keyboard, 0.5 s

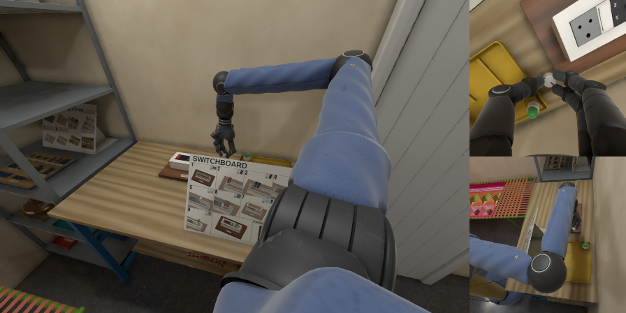R -50 541 763, -3 100 4, -69 -5 72, 13, tips 0 -17 175, 15 18 178, -15 18 177. Head -58 36. Camera 649, 0 59 81, 100 0 0

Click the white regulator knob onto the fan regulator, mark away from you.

> a58 r8 s2 e11 x13 index 0 -1 -1
